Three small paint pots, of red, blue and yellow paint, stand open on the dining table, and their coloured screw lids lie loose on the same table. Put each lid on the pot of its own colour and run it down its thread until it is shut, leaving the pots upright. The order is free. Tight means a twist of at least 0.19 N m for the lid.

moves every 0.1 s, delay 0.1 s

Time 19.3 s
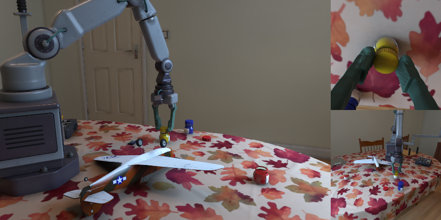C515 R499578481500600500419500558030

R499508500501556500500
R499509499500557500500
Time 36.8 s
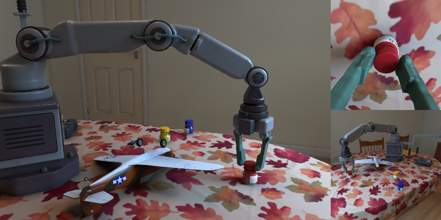C515 R553579408501600500573499431031

hold
hold
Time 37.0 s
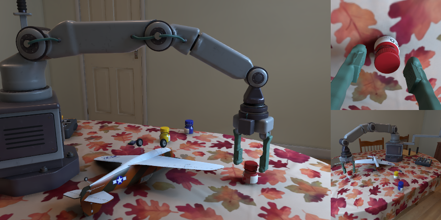C515 R553579408501600500573499431053

hold
R500492500
R500482500
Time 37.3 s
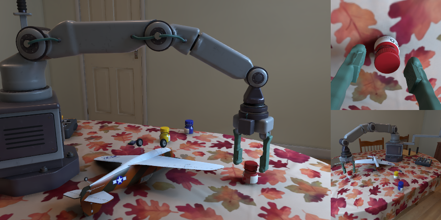C515 R553579408501600500573499431053

R496472500
R490465501
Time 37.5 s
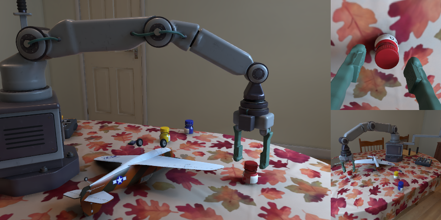C515 R553576408502600500573499431053

R487465501
R486471501
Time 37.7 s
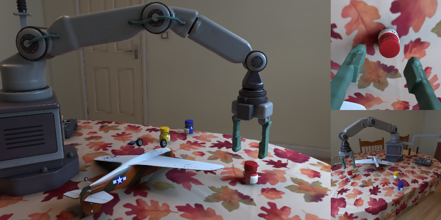C515 R552568408502600500573499431053

R489480501
R494488501
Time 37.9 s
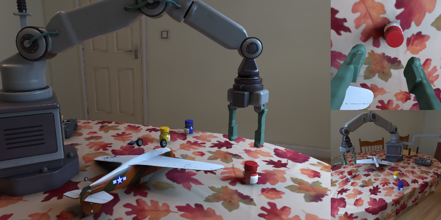C515 R549561408502600500573499431053

R498494500
R499498500
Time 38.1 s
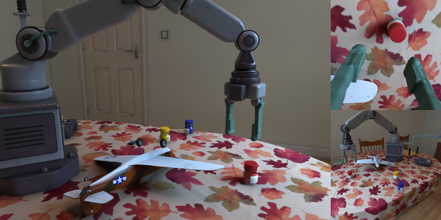C515 R547559409502600500573499431053

R500500500
hold
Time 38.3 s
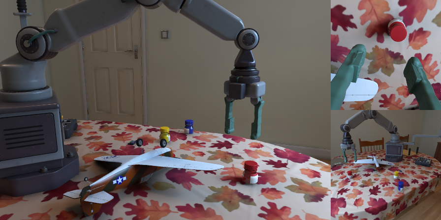C515 R547558409502600500573499431053

hold
hold
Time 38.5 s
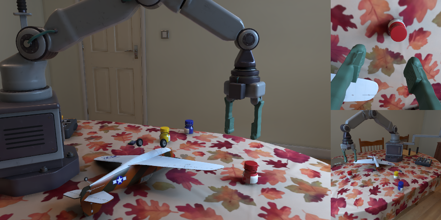C515 R547558409501600500573499431053

hold
hold
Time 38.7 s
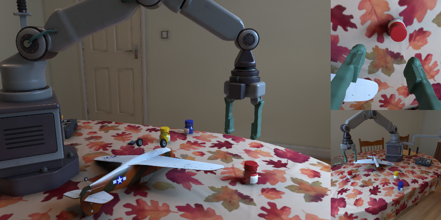C515 R547558409501600500573499431053

hold
hold
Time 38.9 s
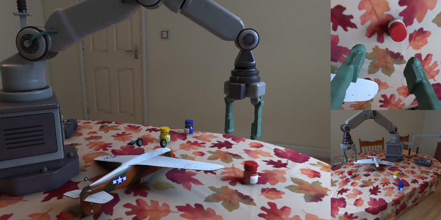C515 R547558409501600500573499431053

done
